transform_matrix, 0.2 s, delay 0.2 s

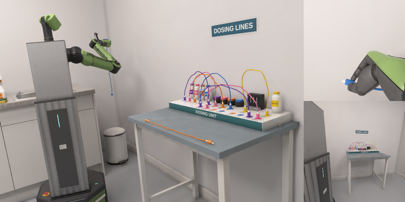R 516 -456 1349, 96 -15 22, -8 -96 -29, 3, tips 16 33 125, 16 55 126, 7 45 63, -10 44 56. Base. Camera -1952 -230 1220, 95 -23 -19, -25 -96 -9
matrix: -0.253 -0.079 0.964 0.516 -0.258 -0.955 -0.146 -0.456 0.932 -0.285 0.221 1.349; gripper: 0.003; thumb: 0.016 0.033 0.125; index: 0.016 0.055 0.126; middle: 0.007 0.045 0.063; ring: -0.010 0.044 0.056
base: 0.000 0.000 0.000

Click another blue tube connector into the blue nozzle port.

matrix: -0.362 -0.040 0.931 0.496 -0.277 -0.949 -0.148 -0.447 0.890 -0.312 0.333 1.408; gripper: 0.000; thumb: 0.017 0.050 0.119; index: 0.019 0.038 0.118
base: 0.000 0.000 0.001
